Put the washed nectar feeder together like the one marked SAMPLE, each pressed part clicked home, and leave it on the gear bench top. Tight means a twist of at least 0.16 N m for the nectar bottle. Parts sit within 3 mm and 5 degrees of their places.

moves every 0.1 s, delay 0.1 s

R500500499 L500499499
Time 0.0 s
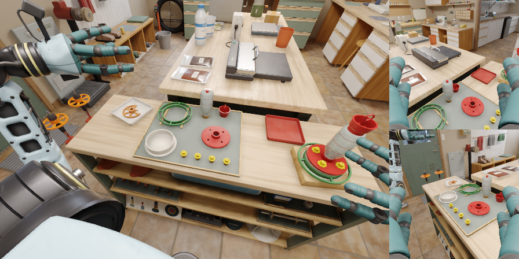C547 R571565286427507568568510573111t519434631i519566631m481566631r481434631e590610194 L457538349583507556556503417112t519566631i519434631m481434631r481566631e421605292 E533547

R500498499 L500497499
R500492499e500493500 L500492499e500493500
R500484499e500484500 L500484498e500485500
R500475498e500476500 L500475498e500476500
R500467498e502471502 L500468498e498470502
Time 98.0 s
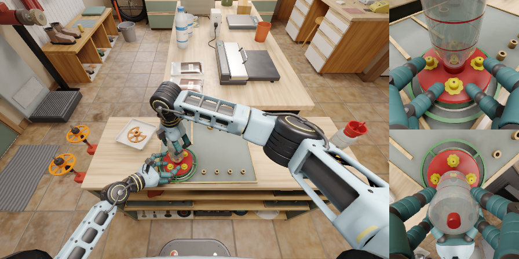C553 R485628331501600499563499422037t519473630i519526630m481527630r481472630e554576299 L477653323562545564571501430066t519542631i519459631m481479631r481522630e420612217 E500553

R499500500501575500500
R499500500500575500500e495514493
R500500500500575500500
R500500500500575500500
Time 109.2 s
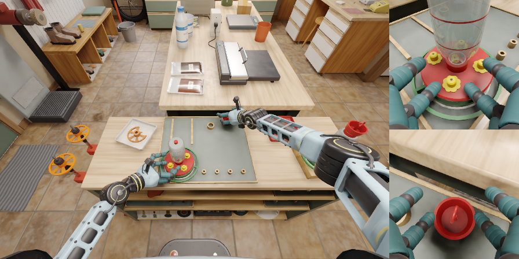C553 R543656392469566568591500542072t519456631i519544631m481533632r481468632e584584291 L477653323562545564571501430066t519542631i519459631m481475633r481521632e420612217 E500553

hold
Rm500486498
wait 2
R500490500
R500478500
R500462500
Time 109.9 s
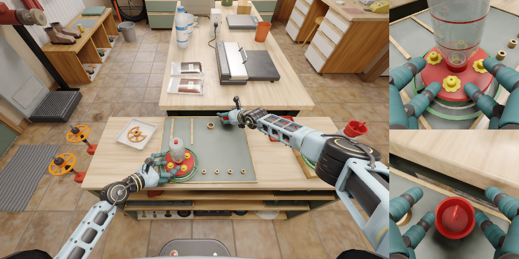C553 R543655392469566568591500542072t519456631i519544631m481533633r481469633e585584291 L477653323562545564571501430066t519542631i519459631m481475633r481521632e420612217 E500553

R500451500
R499444499
R497441497500499500500
R492440492499498500500
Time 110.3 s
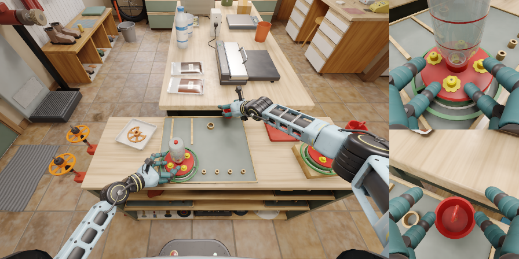C553 R543641392469566568591500542072t519456631i519544631m481533633r481469633e592579290 L477653323562545564571501430066t519542631i519459631m481475633r481521632e420612217 E500553

R485442485499496500500
R475449474499494500500
R466458465500492500500
R459468457500491500500
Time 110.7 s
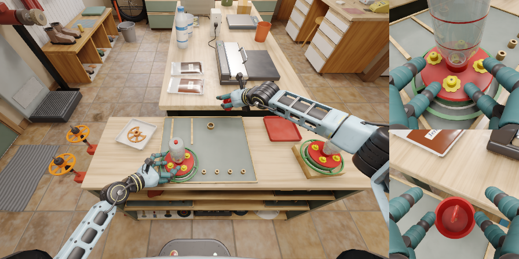C553 R538623386467567567589500545072t519456631i519544631m481533633r481469633e599573289 L477653323562545564571501430066t519542631i519459631m481475633r481521632e420612217 E500553

R454476452500490500500
R451481449500490500500
R450484448499489500500
R449484448499489501500e498498502
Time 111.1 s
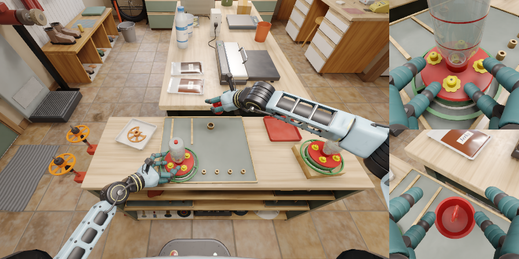C553 R524615372461566564585499553072t519456631i519544631m481533633r481469633e602571287 L477653323562545564571501430066t519542631i519459631m481475633r481521631e420612217 E500553

R449485448499488501500
R448485447499488500500
R448485447500488500500 Lr500500499
R449485447500489500500
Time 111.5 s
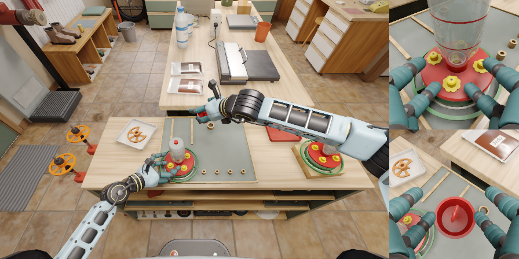C553 R508611356453567558578500563072t519456631i519544631m481533633r481469633e602571287 L477653323562545564571501430066t519542631i519459631m481475633r481521631e420612217 E500553

R450486448499489500500 Lr500501499
R452487450499489500500
R455490453499490500500
R465497463500491501500 Lr500501501
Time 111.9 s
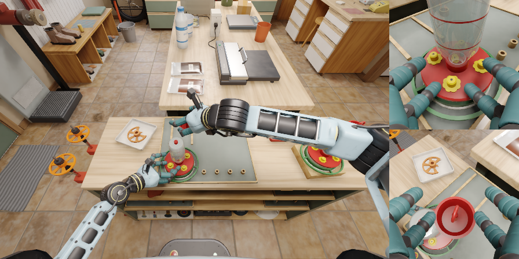C553 R493606340447567552570500571072t519456631i519544631m481533633r481469633e596572291 L477653323562545564571502430066t519542631i519459631m481475633r481521630e420612217 E500553

R476504474500493501500
R487506486
R494505494 Lr500500501
hold
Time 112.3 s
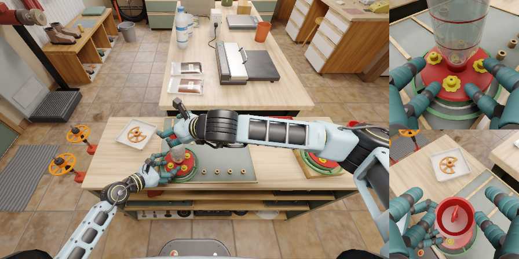C553 R485607332443566549565500576072t519456631i519544631m481533633r481469633e592575293 L477653323562545564571501430066t519542631i519459631m481475633r481521631e420612217 E500553

hold
Lr500501501
hold
Lr500502501
R501503500
R501505499
R501508499
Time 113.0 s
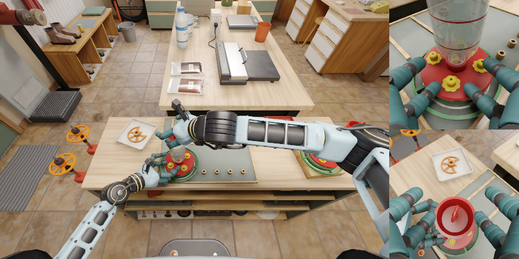C553 R484607332443566548565500576072t519456631i519544631m481533633r481469633e591575293 L477653323562545564571501430066t519542631i519459631m481475633r481521631e420612217 E500553

R501509500501500500500
R501510500
R501509500
hold
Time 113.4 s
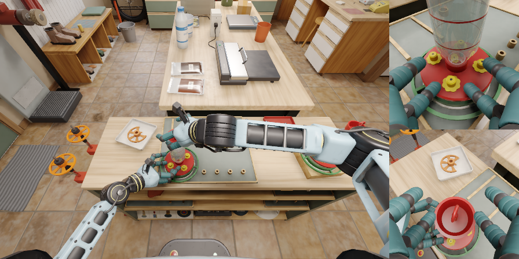C553 R485610331443566549565500576072t519456631i519544631m481533633r481469633e591577292 L477653323562545564571501430066t519542631i519459631m481475633r481521631e420612217 E500553

hold
R500502501
hold
hold
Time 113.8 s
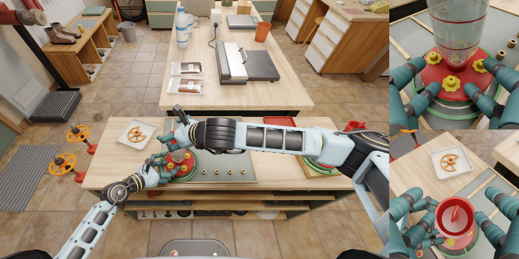C553 R485611331443566549565499576072t519456631i519544631m481533633r481469633e591577292 L477653323562545564571501430066t519542631i519459631m481475633r481520631e420612217 E500553

hold
Rt500519501i500484501m500511500r500487500
Rt500520500m500518499r500481499
Rt500516500i500484500m500520499r500480499
Ri500490500m500508499r500492499
Rm500497499r500503499
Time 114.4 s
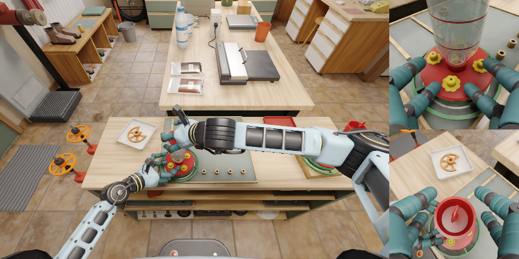C553 R485612331443566549565499576040t519474631i519530632m481547632r481454632e591577292 L477653323562545564571501430066t519542631i519459631m481475633r481521631e420612217 E500553

R501500500m500492499r500507499
hold
Rm500496500
hold
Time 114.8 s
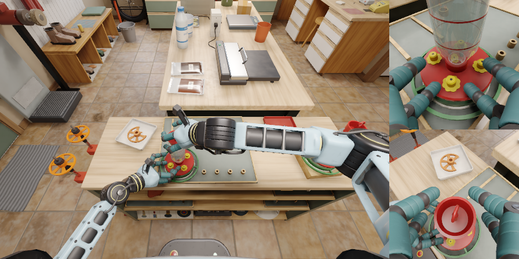C553 R485612331443566549565499576032t519476631i519525632m481544631r481457631e591577292 L477653323562545564571501430066t519542631i519459631m481475633r481521631e420612217 E500553

Rr500501500
Rm500499500
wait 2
R507503496
R513505491
R515510490
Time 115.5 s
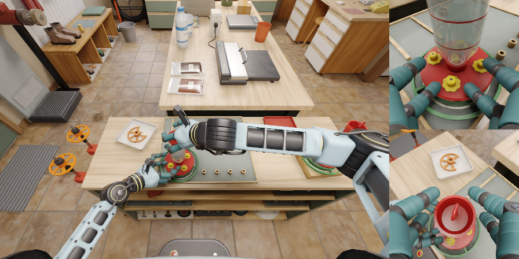C553 R486612331443566549565499576032t519476631i519524632m481542631r481458631e592577291 L477653323562545564571501430066t519542631i519459631m481475633r481521631e420612217 E500553

R513513491
R508515495
R504515497
R502515499
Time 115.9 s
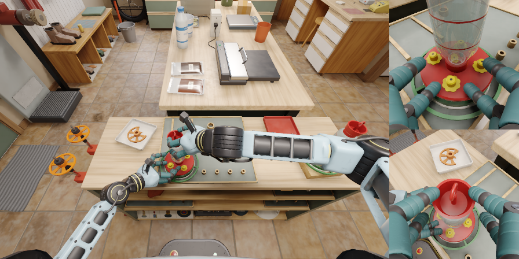C553 R489615328443566549565499576032t519476631i519524632m481542631r481458631e596578288 L477653323562545564571501430066t519542631i519459631m481475633r481521631e420612217 E500553

R501516500499500499500i500499499
R501516501i500498499
R501515501t498499501i500497499
Rt497498501i500495499
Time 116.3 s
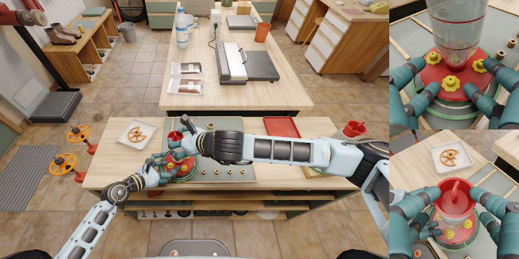C553 R489616328442564550564498577032t520477631i519526631m481542631r481458631e596580288 L477653324562545564571501430066t519542631i519459631m481474633r481520631e420612218 E500553

Rt496497501i500493500
Rt495496501i500491500
hold
R501513501t499500500i500499500 L502505501r500501500
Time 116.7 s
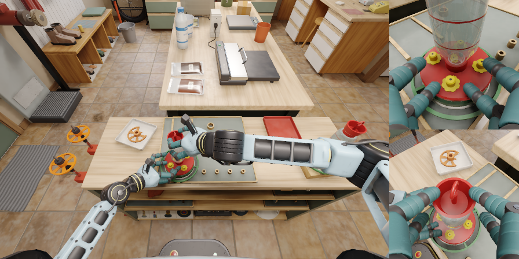C553 R489616328441563550564499577032t519476631i519525631m481542631r481458631e596580288 L477653323562545564571502430066t519542631i519459631m481474633r481520631e420612218 E500553

R502505500t500501500i500501500e497494505 L501497500m500501500
R503495499t501500500i500502500m500501500r500499500 L498488498t500501500i500499500m500499500
R511483498t500497500i500504500m500504500r500496500 L492476494497501501500t500504500i500496500m500497500r500504500
R521471497t500494500i500506500m500506500r500494500 L484465488496502503500t500509500i500491500m500488499r500513500
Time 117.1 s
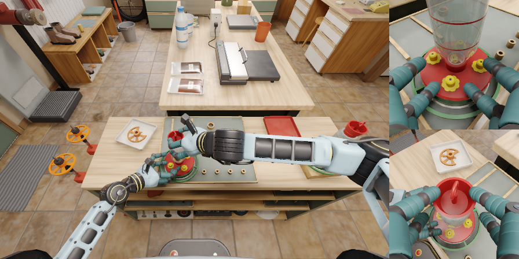C553 R490616327442565549564499576033t519476631i519525631m481542631r481458631e597579287 L477651322563546563571500430067t519542631i519459631m481474634r481521631e420612216 E500553

R535466495t499477500i500522500m500516500r500484500 L475460480494503506500t500520500i500480500m500469497r500534500e482485485
R549470493t499467500i500531500m500521500r500479500 L469458475493504508500t500518500i500478500m500462497r500540500
R558475493499500499500t500467500i500533500 L465458474492504509500t500514499m500471497r500533499
R563479494m500510499 L464458474492504509500i500492499m500485498
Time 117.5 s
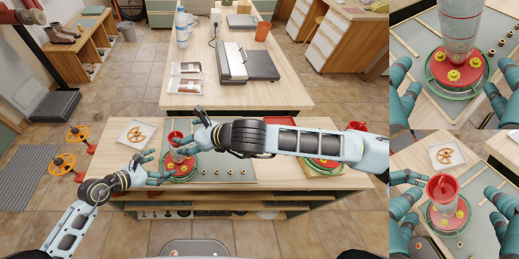C553 R503606326443566549565499576094t519443632i519554632m481562632r481438632e609570281 L468638316561554558568500427111t519563631i519436632m481439632r481558632e413607210 E500553

R562481495t500491499i500512499 L466460476492504509500
R559482495 L468464477492504508500
R549485495 L474470480494504507500
R538488497m500501500 L480478484495503505500
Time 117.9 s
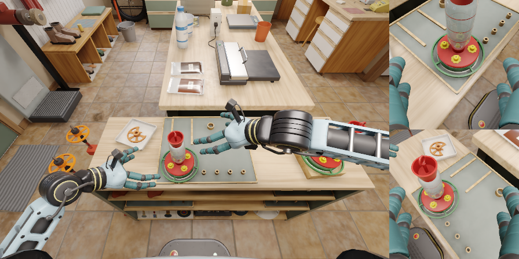C553 R519601324443567548565500576111t519434631i519566631m481565631r481434631e619563269 L458628309558563551566500425112t519566631i519434631m481433631r481566631e405601208 E500553

R524493498 L488486490
Le497498500
hold
hold
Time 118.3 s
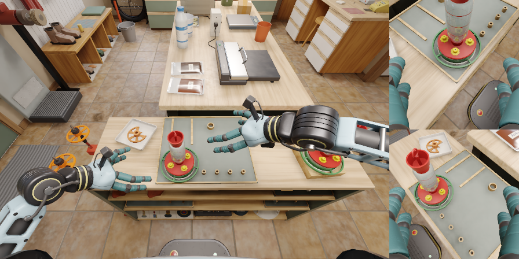C553 R527598324443567548565500576111t519434631i519566631m481566631r481434631e624558260 L454623306557567548564500424112t519566631i519434631m481433631r481566631e401597207 E500553

L499500499
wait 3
R500499498
R500499497 L499500498
hold
hold
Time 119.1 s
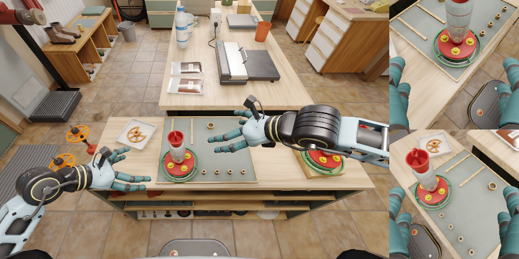C553 R527598324443567548565500576111t519434631i519566631m481566631r481434631e625558260 L454623306557567548564500423112t519566631i519434631m481433631r481566631e401597207 E500553

L500500499
hold
hold
hold
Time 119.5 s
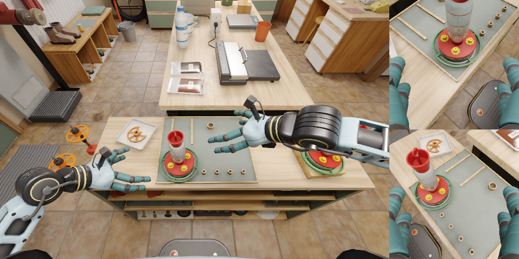C553 R527598324443567548565500576111t519434631i519566631m481566631r481434631e625558260 L454623306557567548564500423112t519566631i519434631m481433631r481566631e401597207 E500553

hold
hold
hold
hold
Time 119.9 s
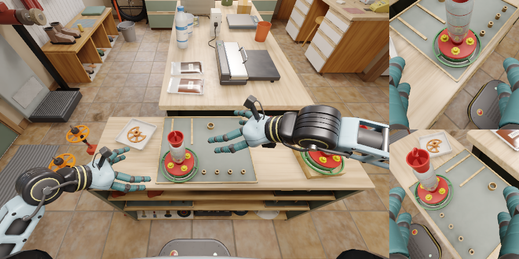C553 R527598324443567548565500576111t519434631i519566631m481566631r481434631e625558259 L454623306557567548564500423112t519566631i519434631m481433631r481566631e401597207 E500553

done
